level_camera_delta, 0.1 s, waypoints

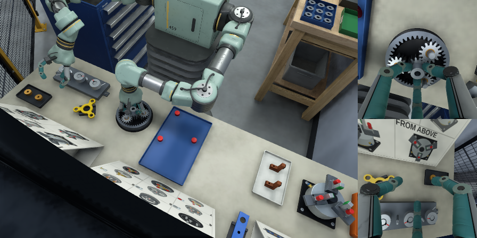R -450 739 628, -41 83 -37, -69 -2 73, 69, tips 0 -43 146, 36 21 146, -37 21 146. L -141 843 560, 0 100 0, -87 0 -49, 23, tips 0 20 146, 17 -11 146, -15 -10 146. Base. Camera 896, 6 85 52, 100 -7 0

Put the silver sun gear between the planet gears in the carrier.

R510508493505513495497t500503500i498499500m502499500 L500500500500500500499t500501500i501500500m499500500 B500500499
